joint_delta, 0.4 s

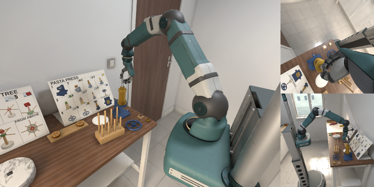R joints 27 39 79 62 148, 603 -274 1146, 60 5 -80, -80 -7 -60, 16, tips 15 30 123, 24 58 124, 6 65 125. Torso joints 792. Base. Camera 77 519 1528, 39 -80 -45, -88 -47 8

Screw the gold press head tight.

R488499502497667485t503515496i499496499m500486495 B500500500
